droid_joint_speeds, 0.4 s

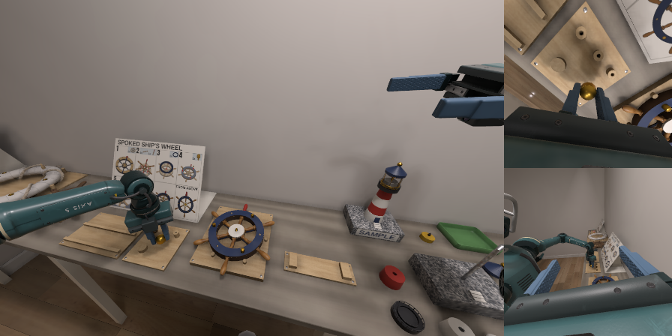R joints 50 47 13 107 -54 86 -25, 373 -246 486, 19 98 -7, 97 -18 13, 110. L joints 81 54 -92 97 -96 81 66, 475 282 53, 0 -1 -100, 39 -92 1, 28. Torso joints 373. Base. Camera 119 -2 517, 86 -2 -51, -2 -100 0

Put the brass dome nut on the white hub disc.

[0.00, 0.00, 0.00, 0.00, 0.00, 0.00, 0.00, 0.00, 0.06, -0.39, 0.08, -0.06, 0.01, 0.16, 0.98, 1.00, 0.000, 0.000, 0.000, 0.000]
